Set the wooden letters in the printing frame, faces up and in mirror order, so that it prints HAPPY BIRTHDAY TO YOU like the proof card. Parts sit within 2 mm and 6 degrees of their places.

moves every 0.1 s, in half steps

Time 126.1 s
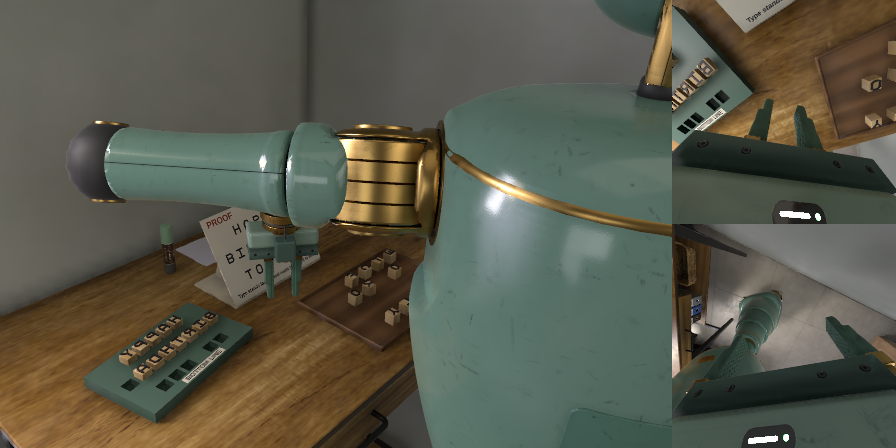C527 R654585436500600499600500492110e682496378 L484643461500600499597500525031e437563407

L605502576502458500500e546524615
L603506578500456500500
L603512576500456498500
L602516573502458498500
L589516565502464498500
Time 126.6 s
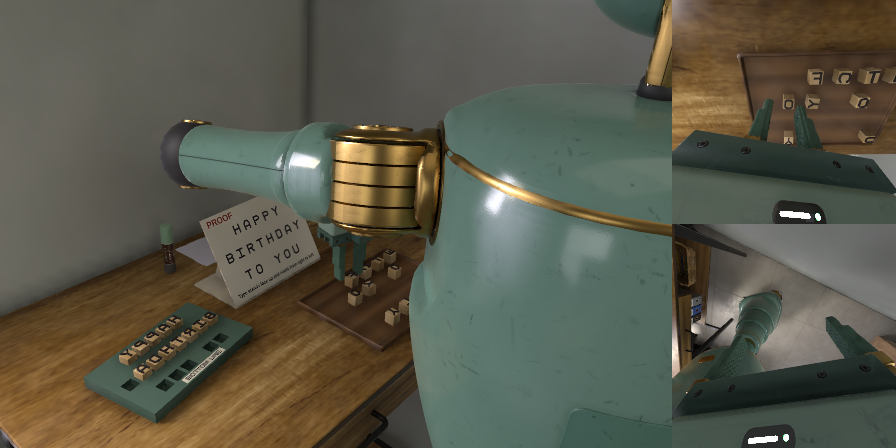C527 R654585436500600499600500492110e682496378 L512646481500600500580500561031e454571436

L571516551500472500500
L543516531500482500500
L518518514502492498500
L503518505502496498500
L498514500
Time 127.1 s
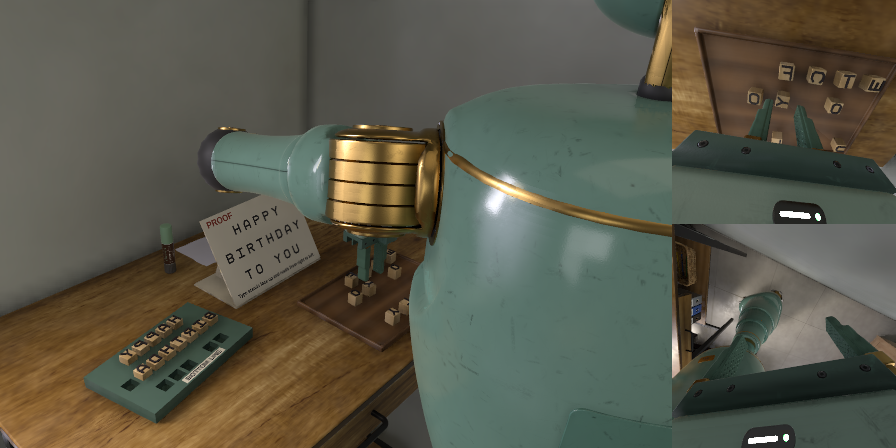C527 R654585436500600499600500492110e682496378 L520650487500600500572500570031e464576445

L498508500
hold
hold
L500500498
L498502498
L498512498
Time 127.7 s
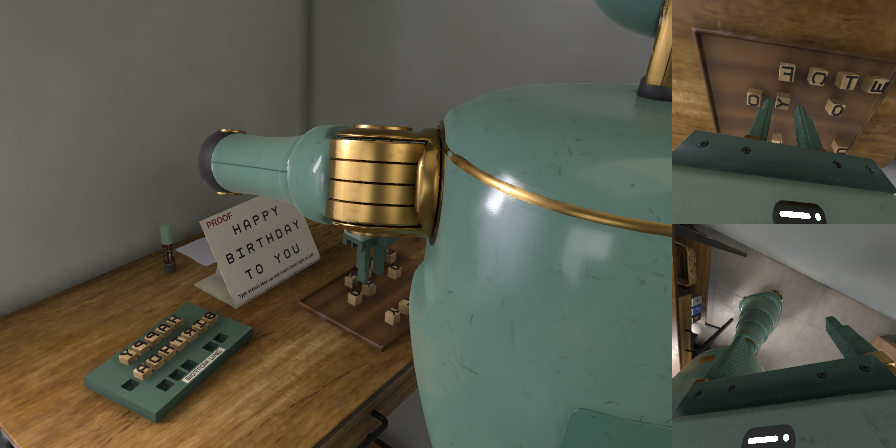C527 R654585436500600499600500492110e682496378 L520651487500600500572500570031e464577445

L496524499
L498526500
L500522500
L500512500
L498504500500500500469
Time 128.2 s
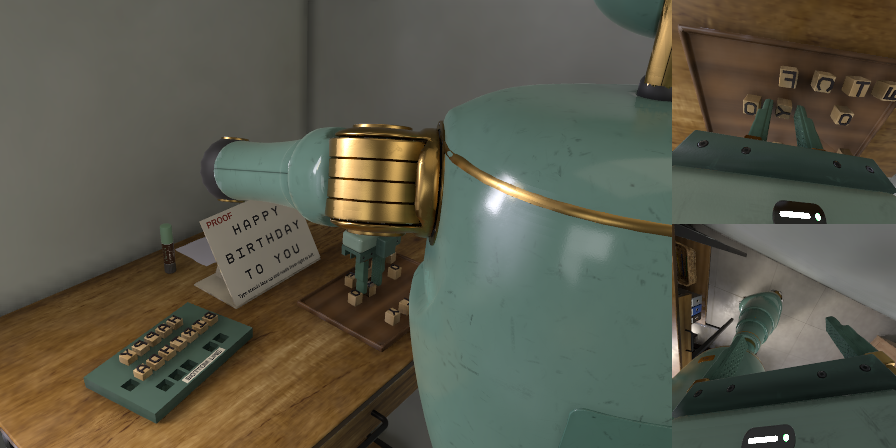C527 R654585436500600499600500492110e682496378 L520657487500600500572500570031e465580444

hold
hold
hold
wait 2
L500478498
L498458498500502500500
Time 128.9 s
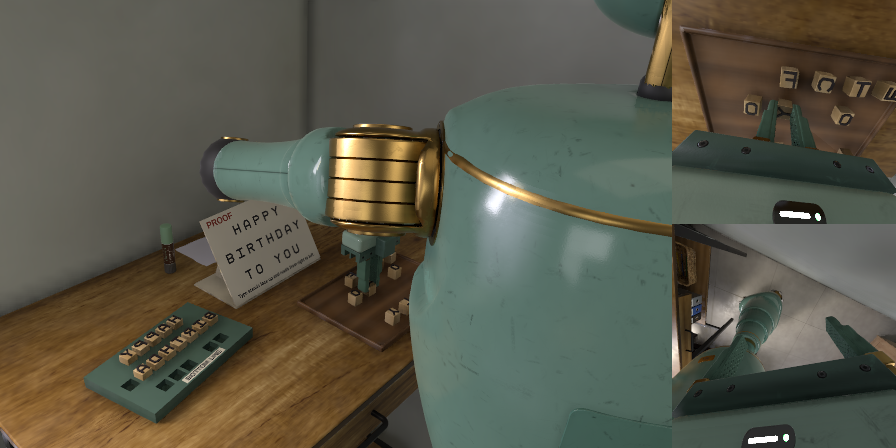C527 R654585436500600499600500492110e682496378 L519656487500600500572500570019e465579444

L491450492500504500500
L479454482500508500500
L451460462500520500500
L426468442500530500500
L412478429498534500500
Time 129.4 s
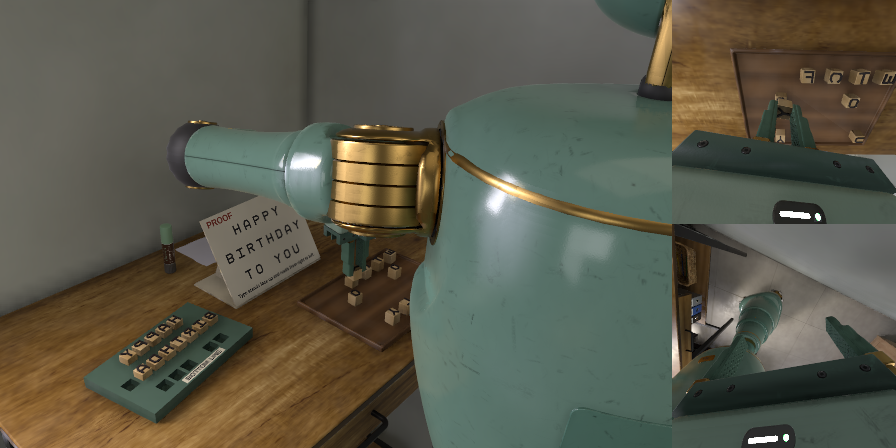C527 R654585436500600499600500492110e682496378 L509644480500600501581499559019e454571436

L407486426498536502500
L405494426498538502500
L405498426500540500500
L405502424500538500500
L405502424498538502500
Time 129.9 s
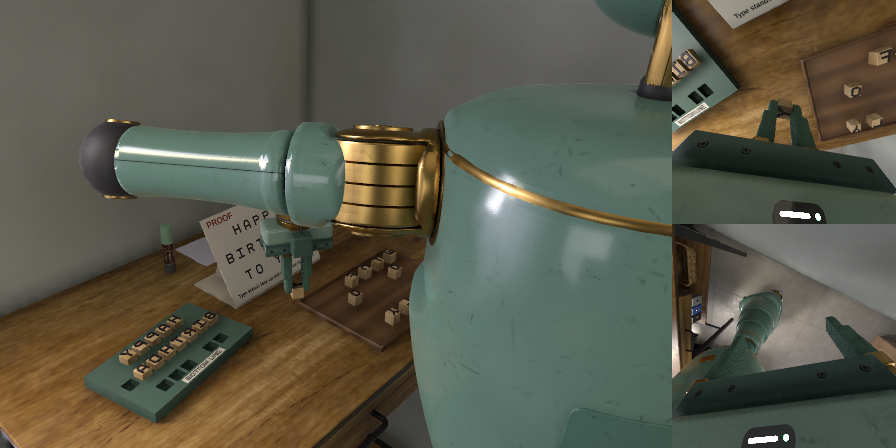C527 R654585436500600499600500492110e682496378 L484642460500600501596499527019e438563409

L405500424498538502500
L405500426500538500500
L405502426500538500500
L407502426500538500500e503470403
L406504428500538500500e509470406
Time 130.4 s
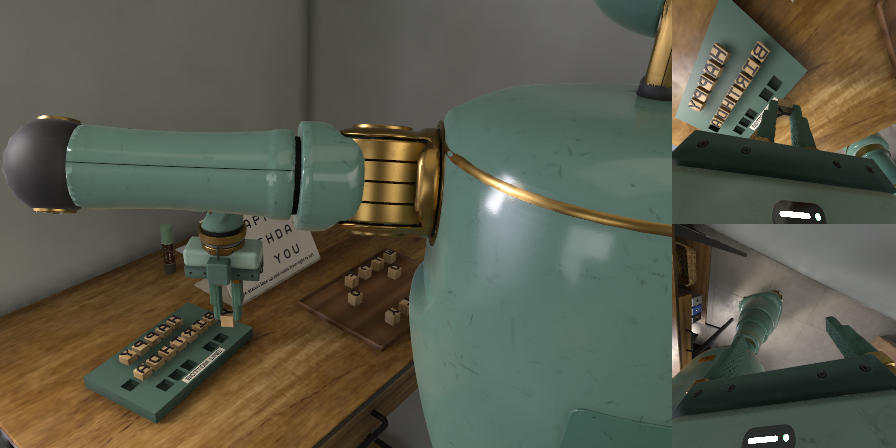C527 R654585436500600499600500492110e682496378 L458642439500600500600500491019e434554379

L406506428500538500500e514472419
L405508426498538502500
L408510429500536502500
L419512437500532500500
L435512450500526500500
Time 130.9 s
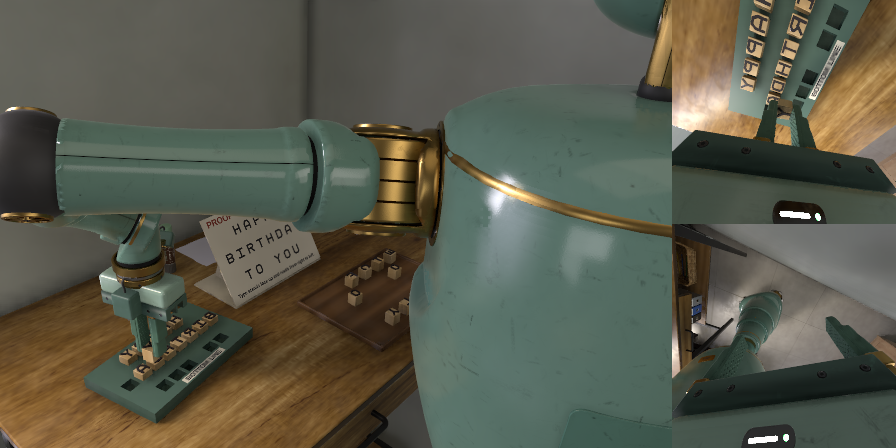C527 R654585436500600499600500492110e682496378 L433645420500600500591500459019e438546363

L459512469500516502500
L482512486500508502500
L495512497
L500512500e498512502
L500508500
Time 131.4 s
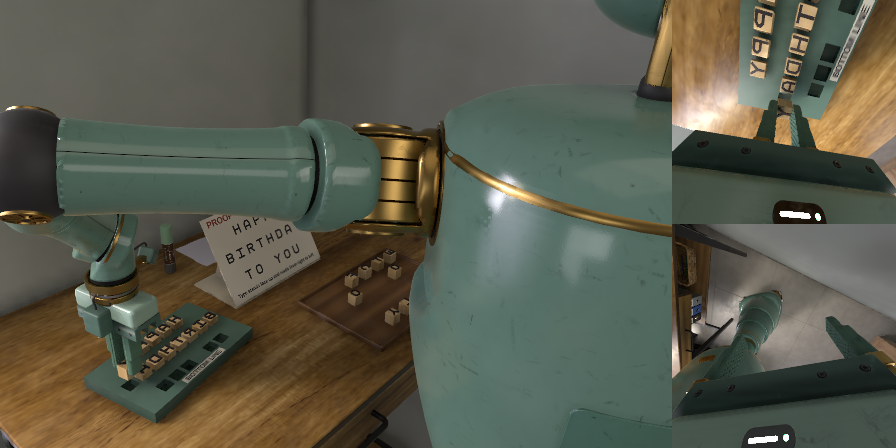C527 R654585436500600499600500492110e682496378 L427648416500600500588500452019e438547362

hold
hold
L502500500
L502502500
L502510500
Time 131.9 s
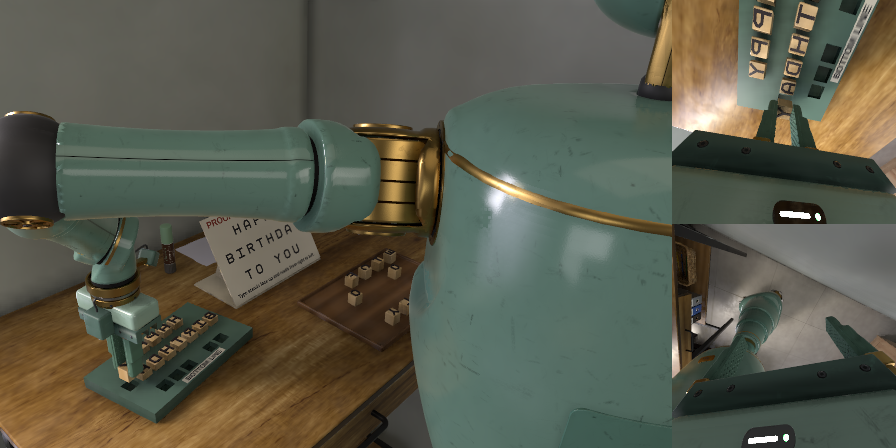C527 R654585436500600499600500492110e682496378 L428649416499600500588500452019e438547362

L500518500500500502500
L500518500
L500514500
L500512500
L500512500
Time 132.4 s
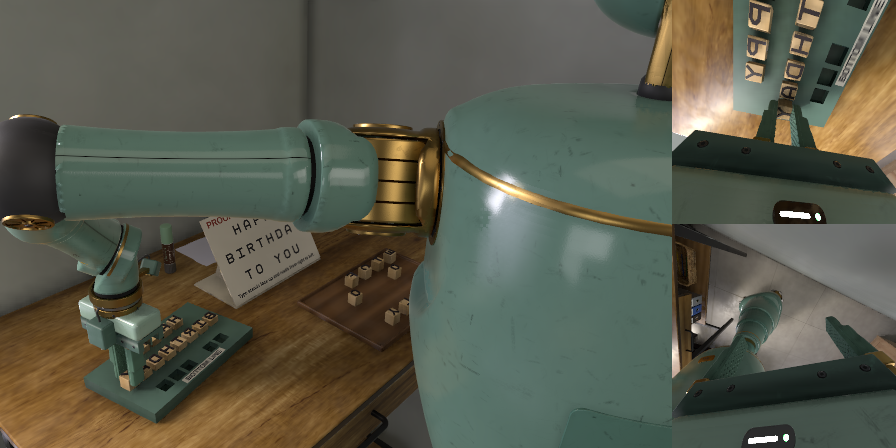C527 R654585436500600499600500492110e682496378 L428653416499600500588501452019e437549364

hold
hold
L500500500
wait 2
L500504500
L500508500500500500514
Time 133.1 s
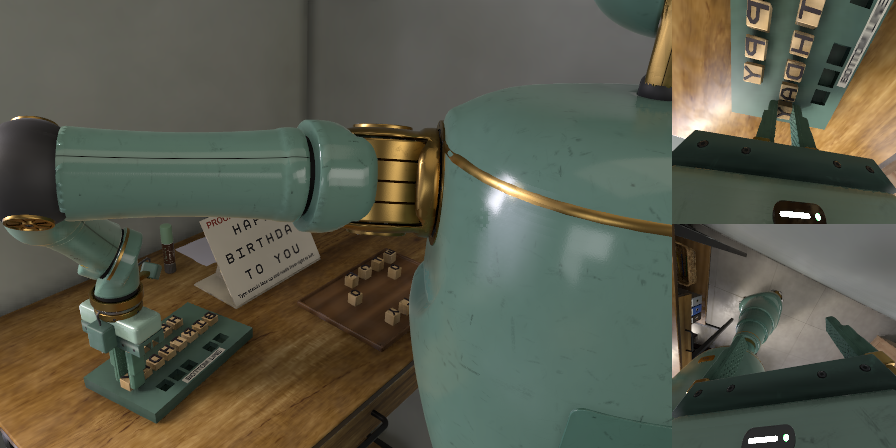C527 R654585436500600499600500492110e682496378 L428655416499600500588501452019e437549365

L500506500500500500512
hold
hold
hold
hold
L500480500500500498500
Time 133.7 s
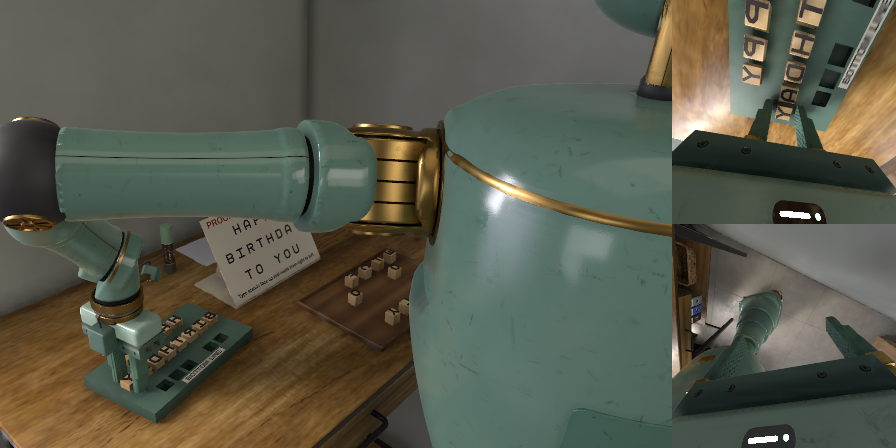C527 R654585436500600499600500492110e682496378 L428655416499600500588501452031e437550365

L502462500
L511458508500500498500
L523462519
L546468544500502500500e496502509
L568472567e489514533
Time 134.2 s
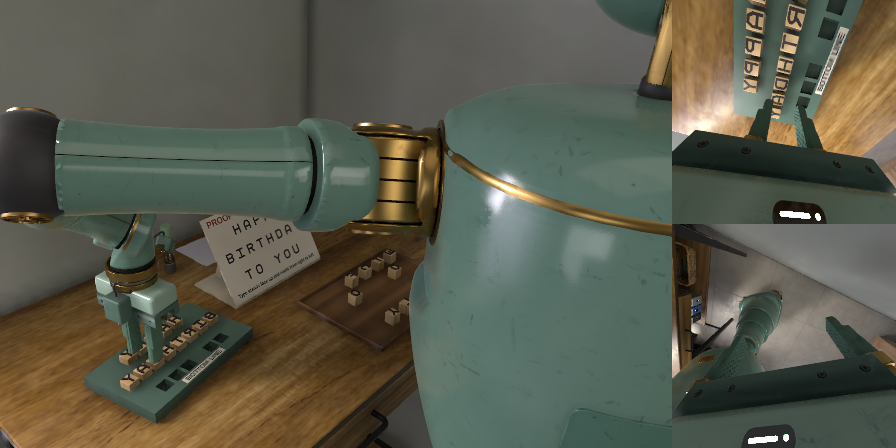C527 R654585436500600499600500492110e682496378 L435645423500600500587500451031e438547363

L583478582500504500500
L589486585
L591494588500504500500
L591498588500504500500
L591498588500504500500
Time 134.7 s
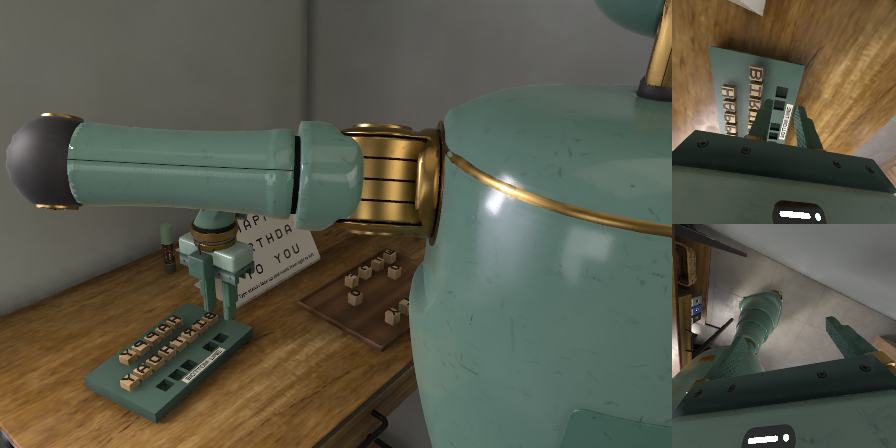C527 R654585436500600499600500492110e682496378 L459643447500600500586500448031e434554384

L589498587
L589498587500504500500
L591498588
L591498588502504498500e535528609
L591498586502504498500e546526607
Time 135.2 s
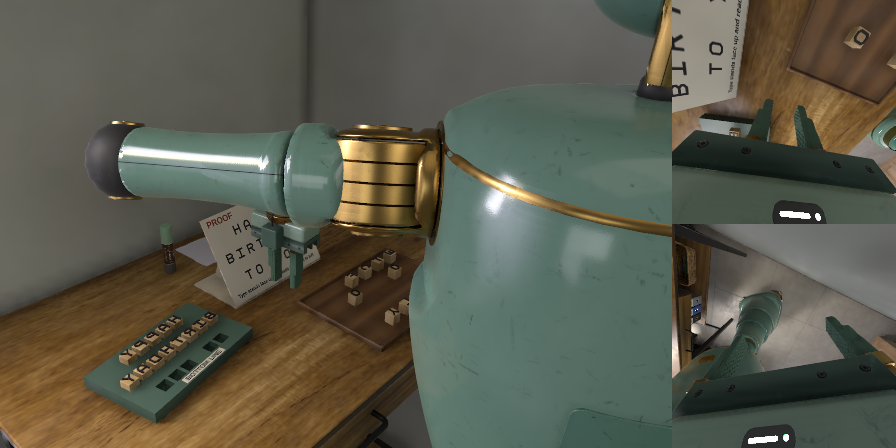C527 R654585436500600499600500492110e682496378 L484642471500600500584500446031e439565414

L589498587502504500500e554522605
L591502586500504500500e563524600
L591502588
L591508588502504500500
L589512587502504500500
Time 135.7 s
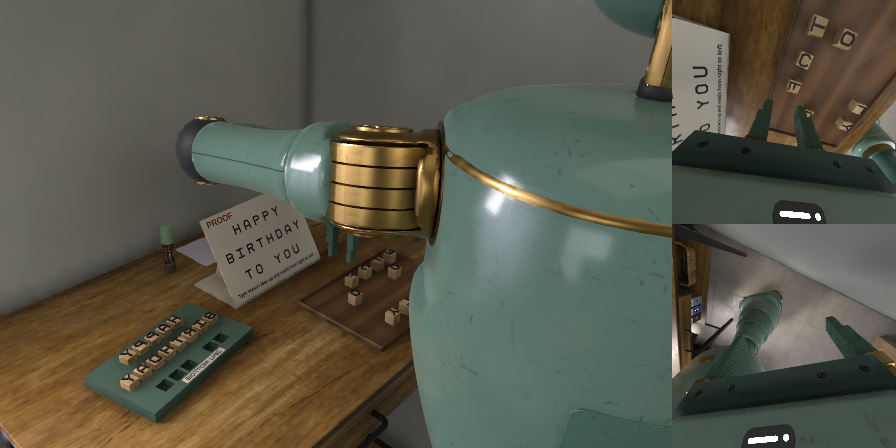C527 R654585436500600499600500492110e682496378 L509644494500600499582500443031e458571441

L587514585502504500500
L577516575
L562516559502502498500
L536516536
L515516517
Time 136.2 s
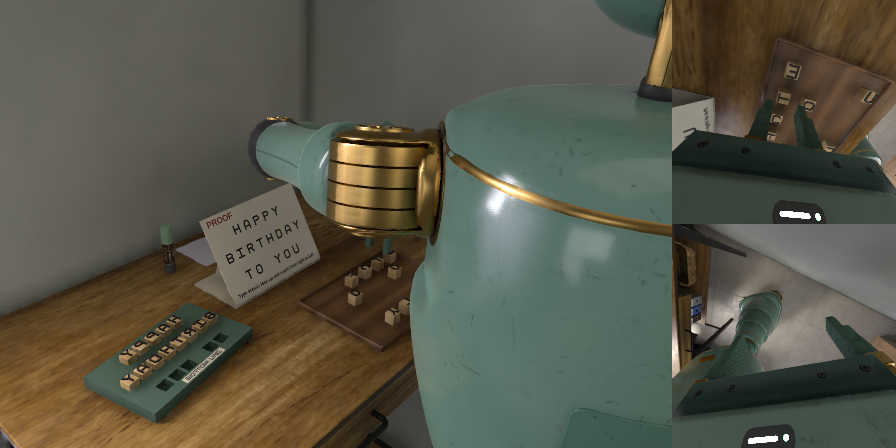C527 R654585436500600499600500492110e682496378 L525648509500600499581499442031e480575455

L501518506
L498516502
L498510500
hold
hold
hold
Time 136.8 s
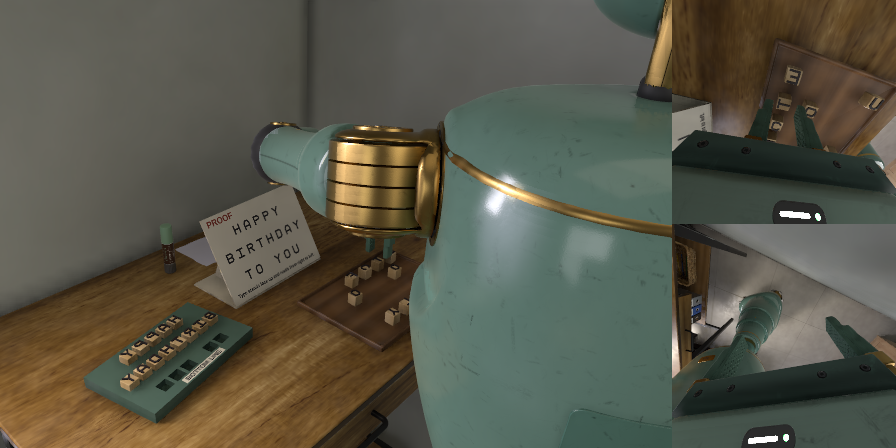C527 R654585436500600499600500492110e682496378 L525651510500600500581500442031e482577455

hold
L500512500
L500526500
L500528500
L498522500
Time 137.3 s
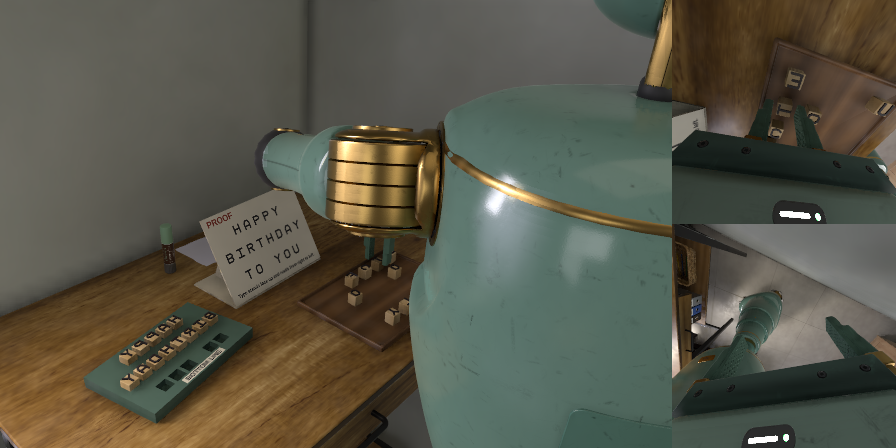C527 R654585436500600499600500492110e682496378 L525656510500600500581500442031e483579455

L500512498
L500504498500500500469
hold
hold
hold
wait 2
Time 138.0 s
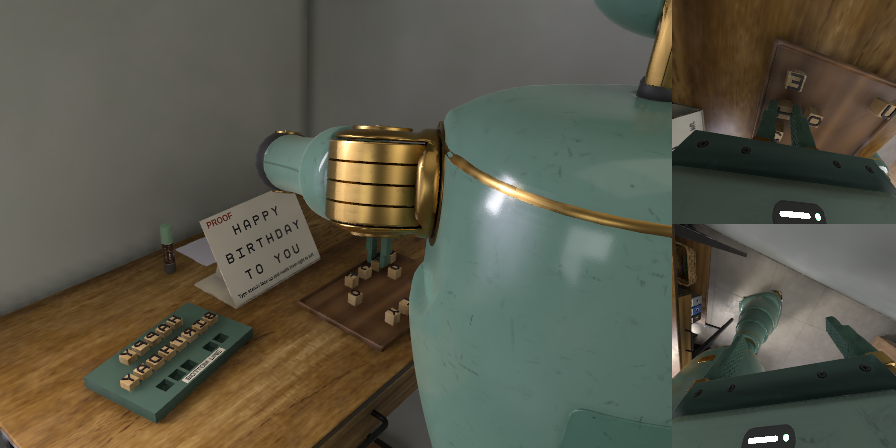C527 R654585436500600499600500492110e682496378 L525657510500600500581500442019e483580455

L500478500
L498458498
L490450490
L476454477
L452460456500498500500
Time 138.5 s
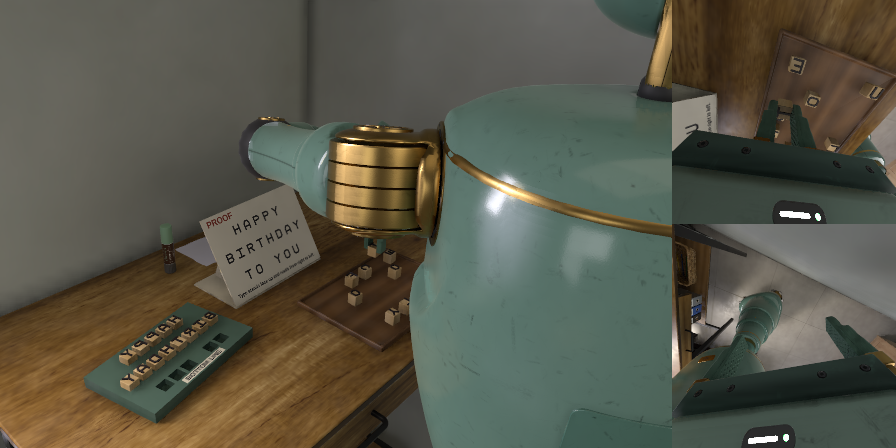C527 R654585436500600499600500492110e682496378 L523648508500600500581500442019e477575454

L428468432500496500500
L415476418498496500500
L408486410498496500500
L406494410498494500500
L408498412498494502500
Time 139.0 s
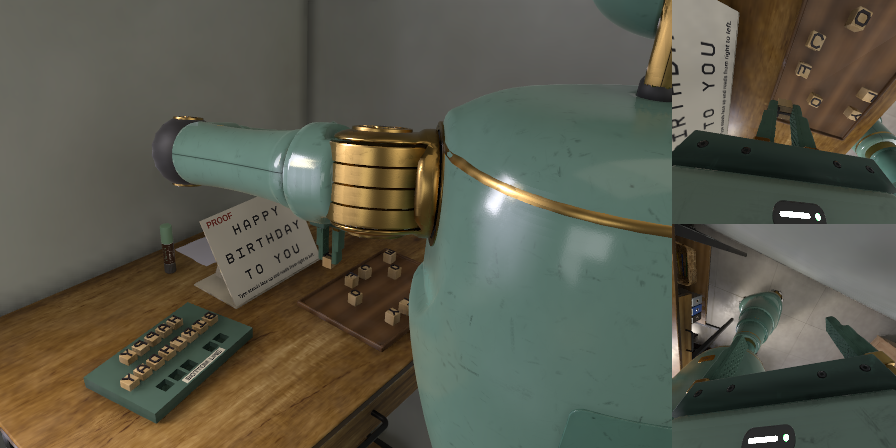C527 R654585436500600499600500492110e682497378 L498642485500600501584500446019e452569435

L408502410498496502500
L406504410498496500500
L406506410498494500500
L408508410
L408508412498496500500
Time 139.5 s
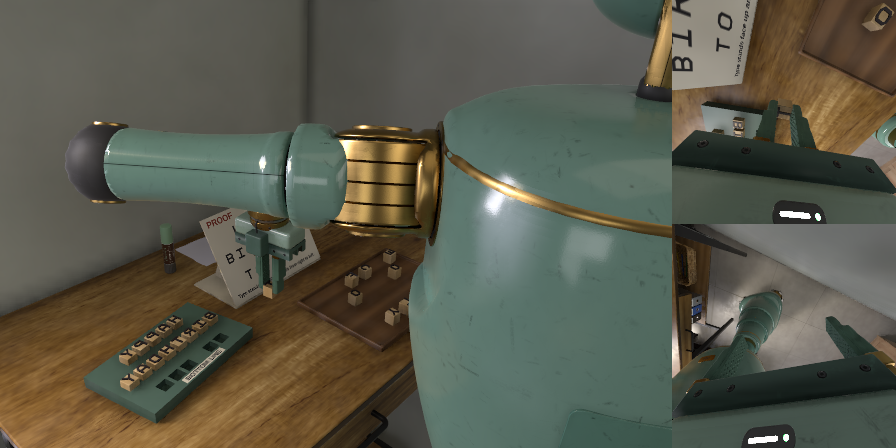C527 R654585436500600499600500492110e682497378 L473643461500600501586500449019e437563407

L411510415498494500500
L421512425
L437512440500496500500
L460512463
L481512482
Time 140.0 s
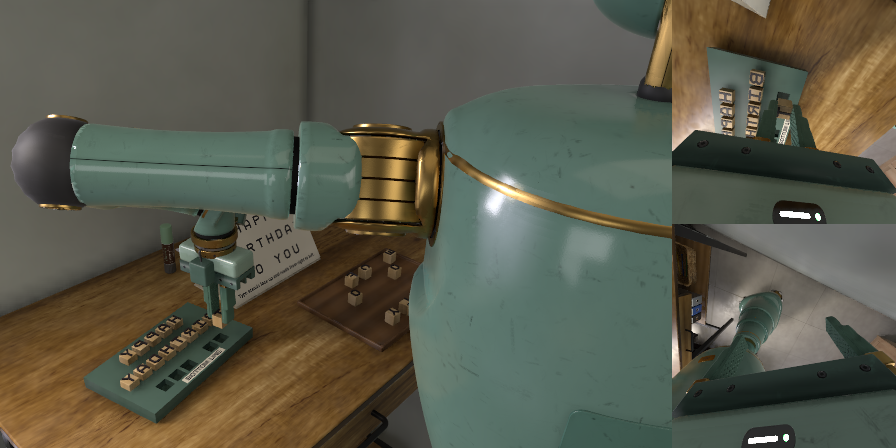C527 R654585436500600499600500492110e682496378 L456646445500600500588500452019e434555386

L495512495
L500512500
L500508500
hold
hold
hold
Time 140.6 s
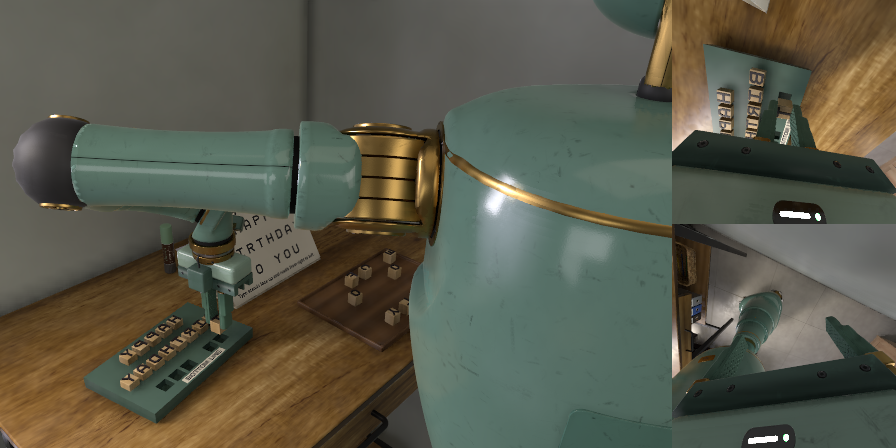C527 R654585436500600499600500492110e682496378 L456648445500600500588500452019e434556387

L502512502
L504522503498500500500
L502520502
L502514502
L500512500
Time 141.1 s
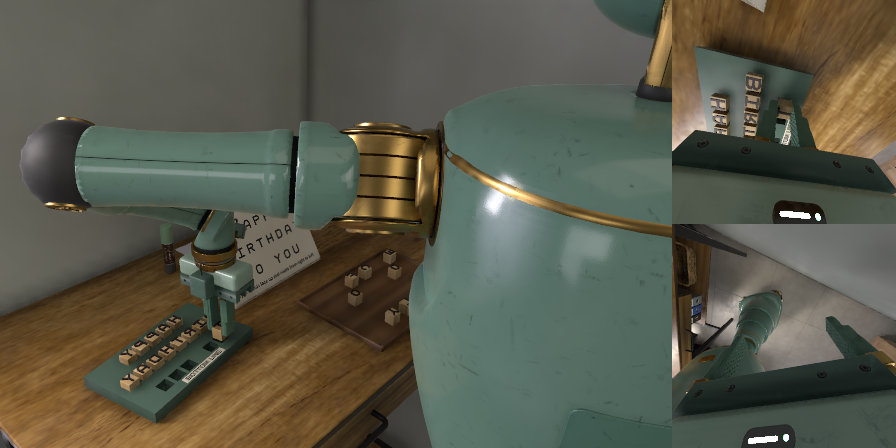C527 R654585436500600499600500492110e682496378 L456653445500600499588499452019e434557390

L500512500
hold
hold
hold
hold
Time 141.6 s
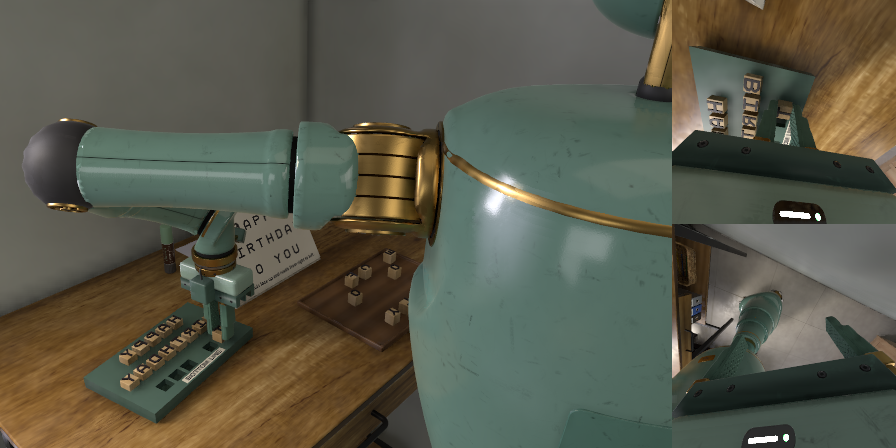C527 R654585436500600499600500492110e682496378 L456654445500600499588499452019e434558391

L502504500
L502508500502500500514
L500506500500500500512
L500502500500500500500
hold
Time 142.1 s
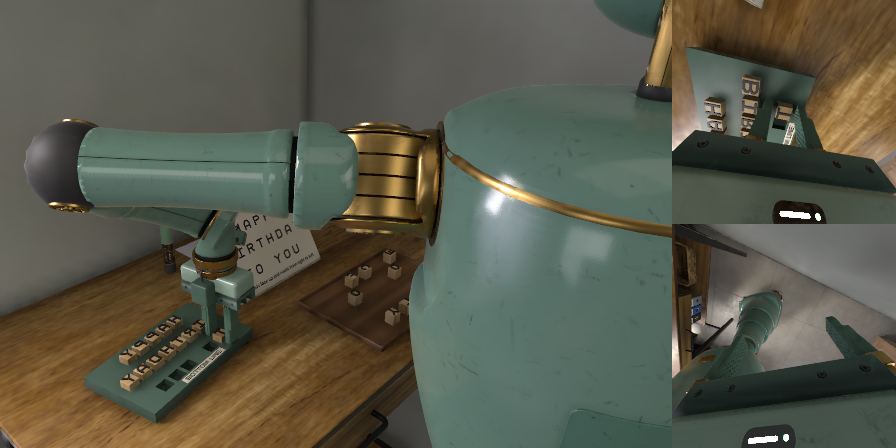C527 R654585436500600499600500492110e682496378 L456656445500600499588500452031e434558391

hold
hold
hold
L500480500
L502462500
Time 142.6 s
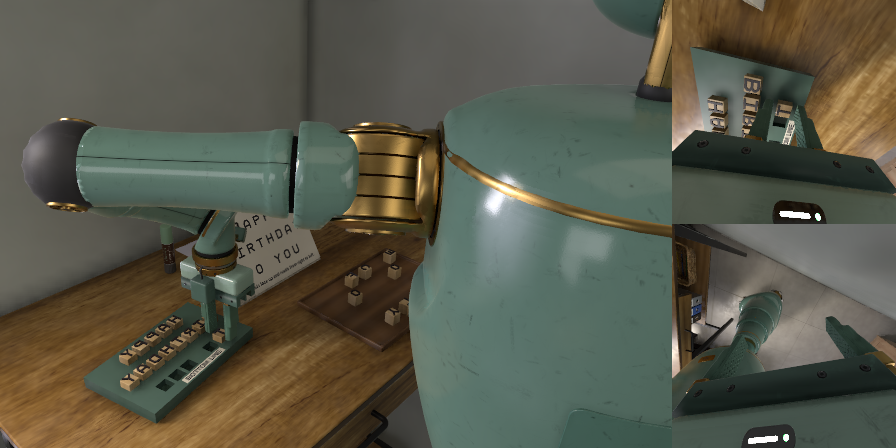C527 R654585436500600499600500492110e682496378 L456653446500600500588500452031e434558390

L511458504500502500500
L524462513500504500500
L553468533500508500500
L582472551500510500500
L598480559500512500500
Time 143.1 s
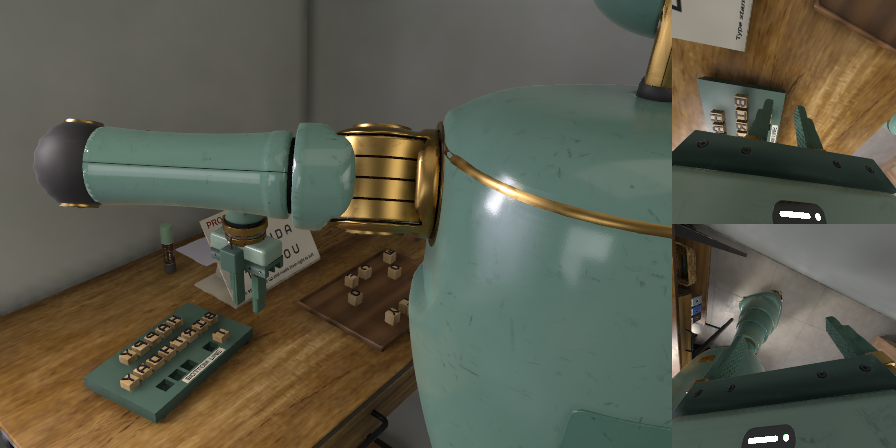C527 R654585436500600499600500492110e682496378 L470644454500600500584500446031e434559395

L606488562500514500500
L607498564500514500500e533536609
L605506564500514500500e543530611
L605510564500516500500
L604514560500514500500
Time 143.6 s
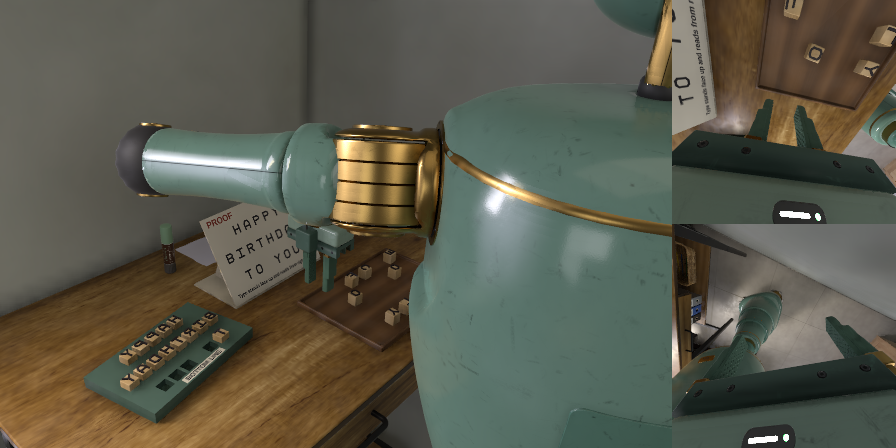C527 R654585436500600499600500492110e682496378 L499645471500600499576500435031e444568423

L591514553502512500500
L573516543502510500500
L544516525500506498500
L520516510500504498500
L505516503
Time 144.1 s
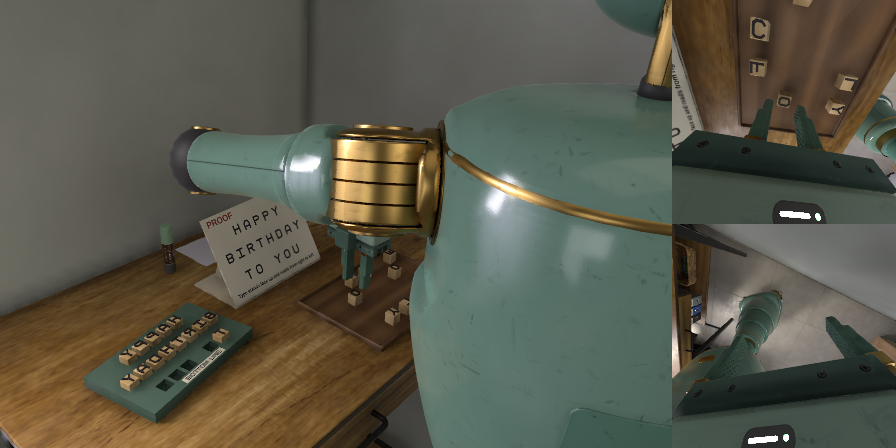C527 R654585436500600499600500492110e682496378 L513649479500600499572500430031e457574438

L500514500
L500508500
hold
hold
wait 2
L500512498
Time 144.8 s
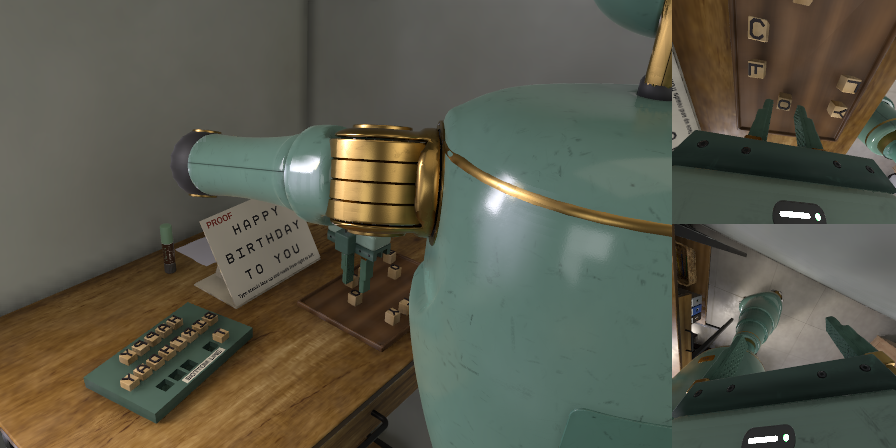C527 R654585436500600499600500492110e682496378 L513651479500600500572500430031e457575438

L500526498
L500528498
L500522500
L500512500
L500504500502498500469
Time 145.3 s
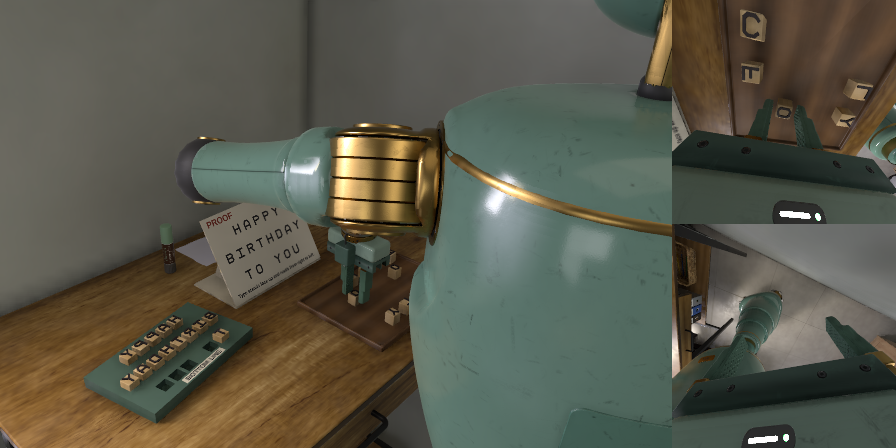C527 R654585436500600499600500492110e682496378 L513657479500600499572500430031e458578438

hold
L500498498500500500500
hold
hold
hold
L498478500
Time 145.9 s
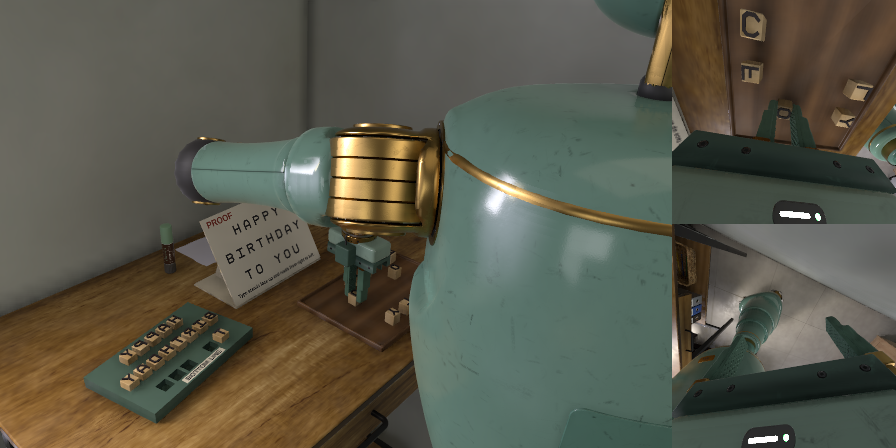C527 R654585436500600499600500492110e682496378 L513657479500600500572500431019e458578438

L498458500
L491452492
L479454484500498500500
L451460468500494500500
L426468451498490500500
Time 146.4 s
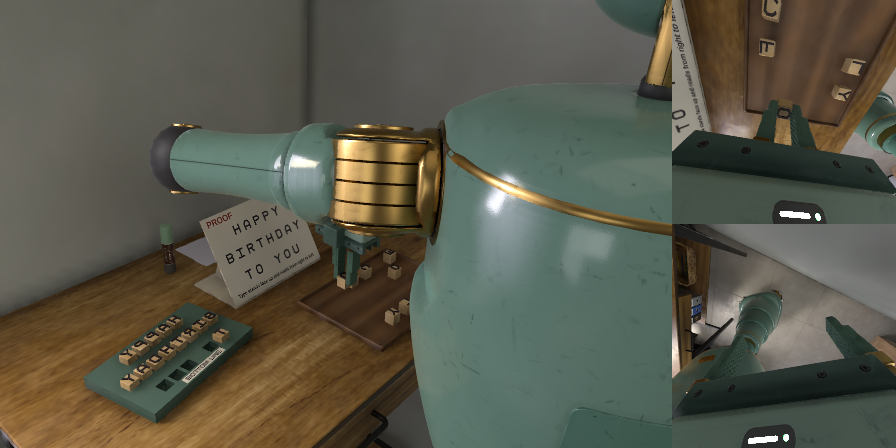C527 R654585436500600499600500492110e682496378 L505645474500600501574500433019e451572433

L412478441498488500500
L408486439498488500500
L407494436500488500500
L406500438500488502500
L406504438498488502500
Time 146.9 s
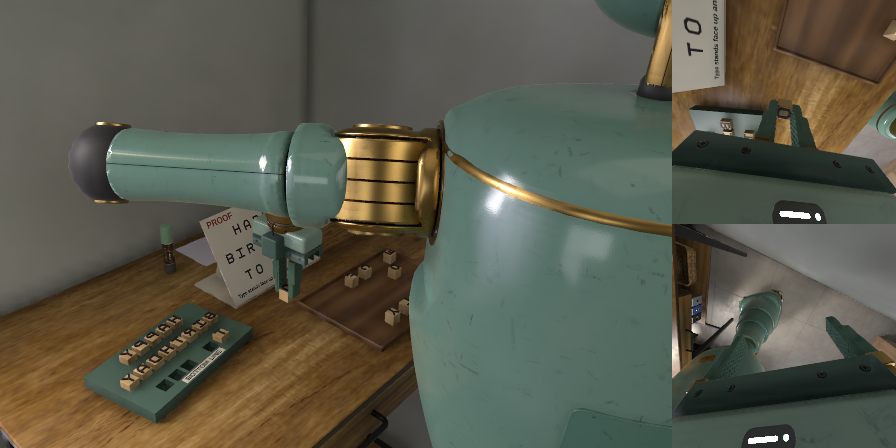C527 R654585436500600499600500492110e682496378 L483642459500600501581500441019e437563408

L406508438498488500500
L406510438500488500500
L410512439500488500500
L421514445500490500500
L437514459500492500500e500484449
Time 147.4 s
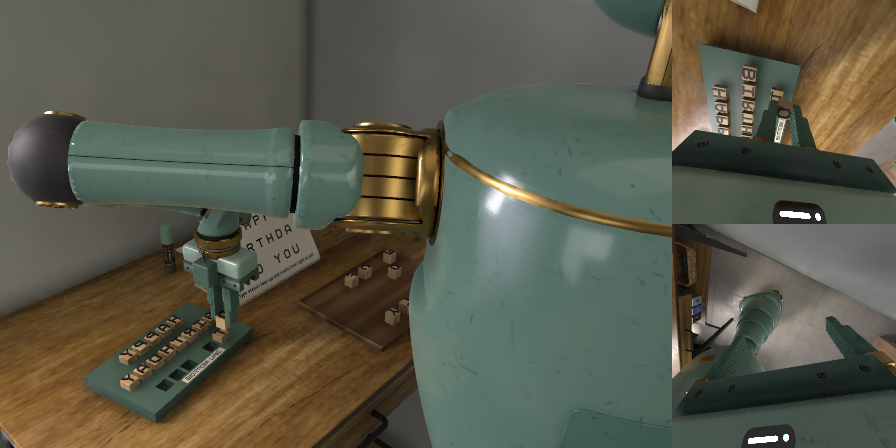C527 R654585436500600499600500492110e682496378 L457645442500600500587500450019e434554385

L460512476
L482512488500498502500
L495514495
L500514500
L500508500
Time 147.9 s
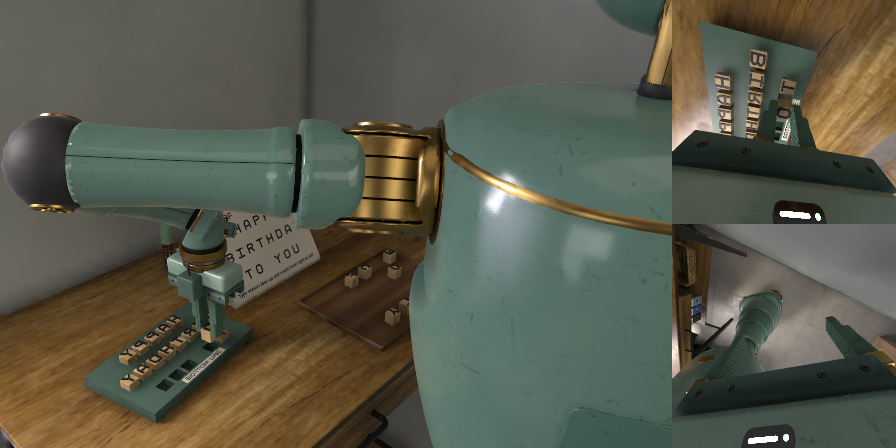C527 R654585436500600499600500492110e682496378 L453649440500600500587500452019e434554382

hold
hold
hold
L500508500498500500500
L502518502
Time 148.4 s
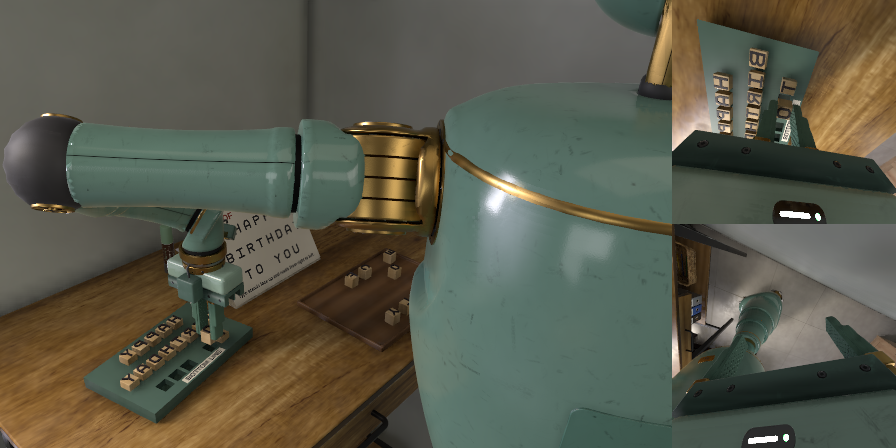C527 R654585436500600499600500492110e682496378 L453650440500600499587500452019e434554383

L502518502
L500514500500500502500
L500514498
L500512500
hold
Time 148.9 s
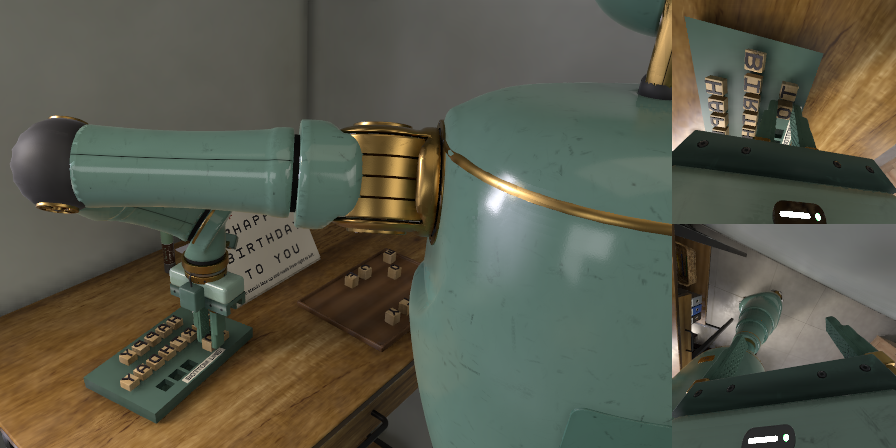C527 R654585436500600499600500492110e682496378 L453654440499600499588500452019e434556386

L500502500
hold
hold
L500504500
L500508500500500500515
L500506500500500500512
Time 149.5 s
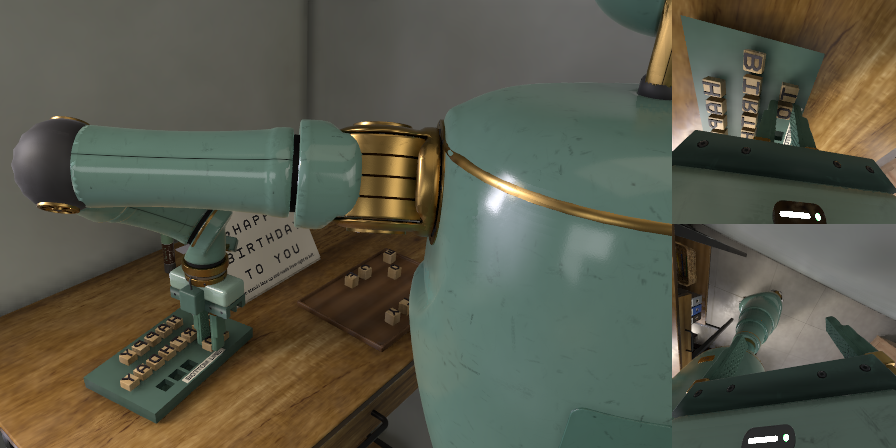C527 R654585436500600499600500492110e682496378 L453655440499600499587500452032e434556386

hold
L500500500
hold
hold
L500482500500500498500
L502464500502500498500
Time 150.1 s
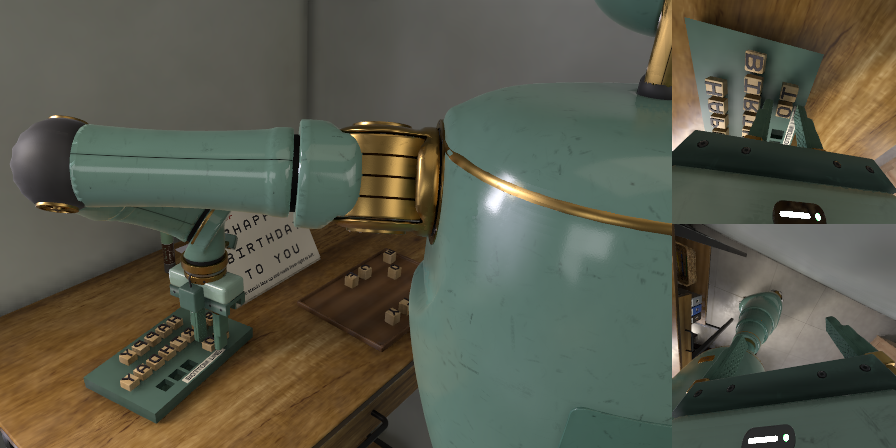C527 R654585436500600499600500492110e682496378 L453653440500600499588500452031e434556386

L512456502
L529460508500502500500
L561466520500506500500
L592470531500508500500
L609478538500510500500
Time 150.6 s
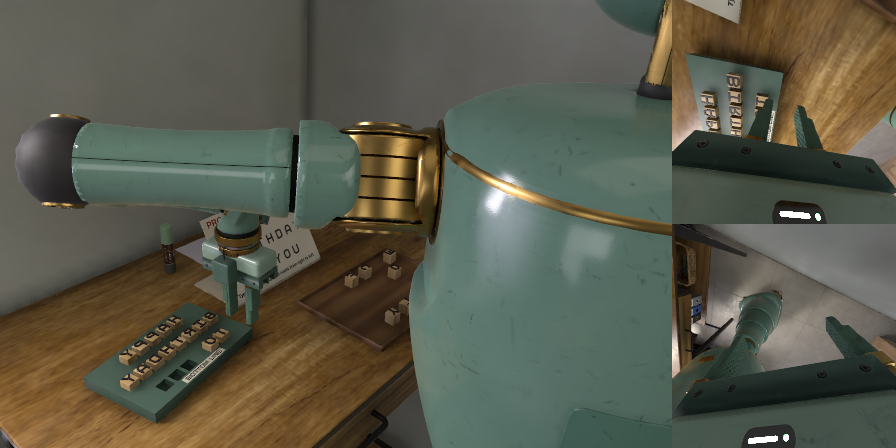C527 R654585436500600499600500492110e682496378 L468644445500600500585500448031e434556388

L616486540500510500500
L621494539500510500500
L619500538500510500500
L618504540500512498500e542538615
L618508540500512498500
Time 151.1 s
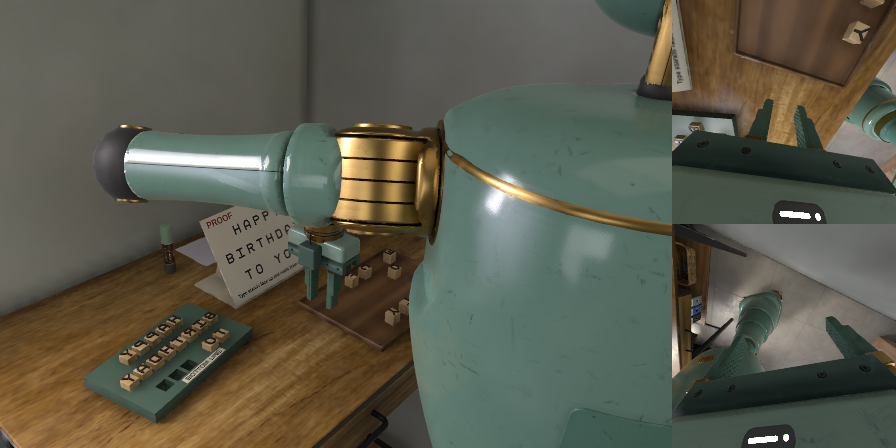C527 R654585436500600499600500492110e682496378 L501643456500600500579500439031e441567416

L618510540500510500500
L617514538500510500500
L604516533500510500500
L582516527500508498500
L550516516
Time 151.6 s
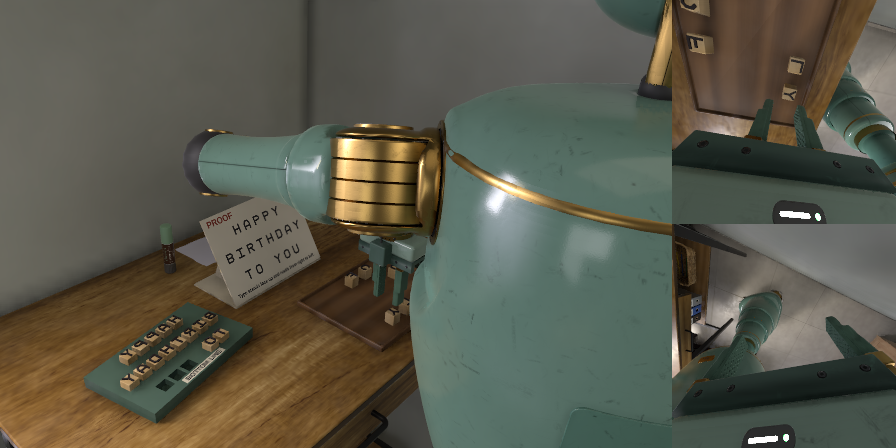C527 R654585436500600499600500492110e682496378 L528648465500600499574500433031e460576441

L521516506502502498500
L504516501
L500514500
L500508500
hold
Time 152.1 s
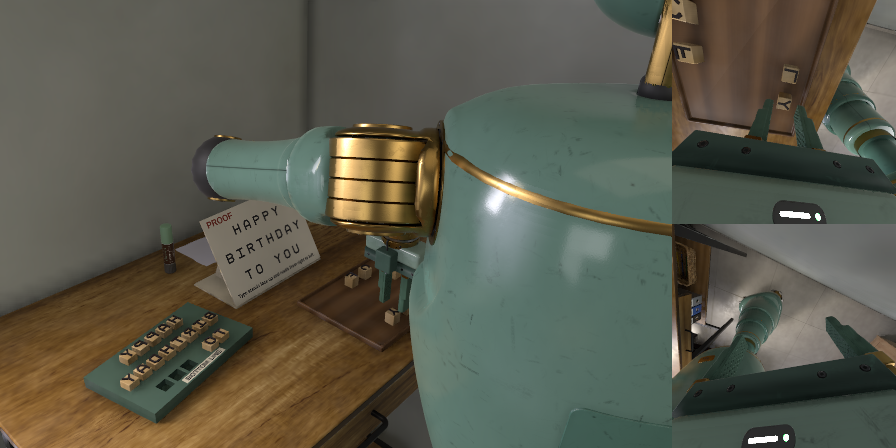C527 R654585436500600499600500492110e682496378 L529651465500600500574500433031e463578442

hold
hold
L500512500
L500526500
L500528498
L500522498
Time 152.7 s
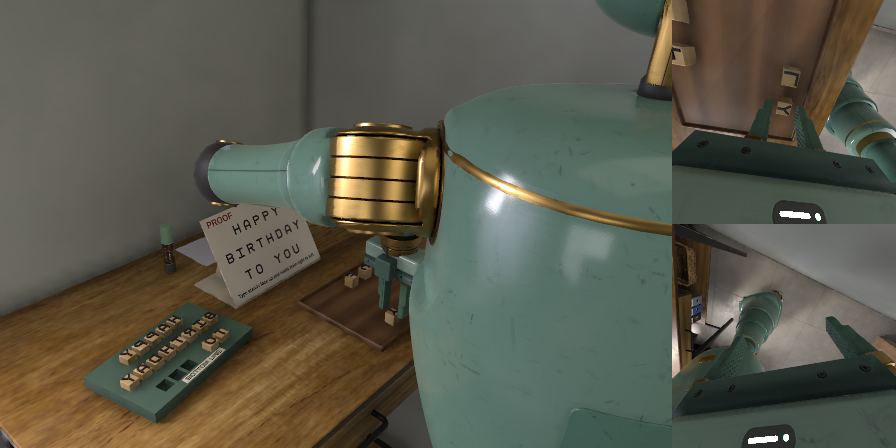C527 R654585436500600499600500492110e682496378 L530655465500600500574500433031e463581442

L500512500
L500504500500500500469
hold
hold
hold
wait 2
